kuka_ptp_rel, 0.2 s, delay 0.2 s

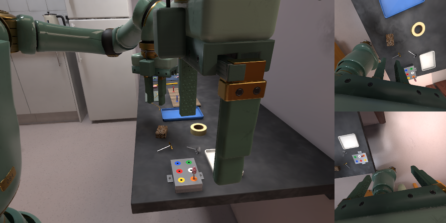R joints 124 46 -91 100 149 -124 98, 522 -229 245, 0 0 -100, 0 -100 0, 110. L joints 91 29 -67 103 134 -139 -4, 511 119 141, 0 0 -100, 80 -61 0, 25. Torso joints 203. Camera 457 -404 355, 14 89 -43, 99 -17 -2

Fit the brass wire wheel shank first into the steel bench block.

R: PTP_REL {A1 0.05, A2 0.00, A3 -0.01, A4 0.07, A5 0.03, A6 0.00, A7 0.07}
L: PTP_REL {A1 -2.82, A2 -1.98, A3 1.76, A4 -0.72, A5 -2.17, A6 -1.39, A7 -7.38}
L: GRIP(16.0)
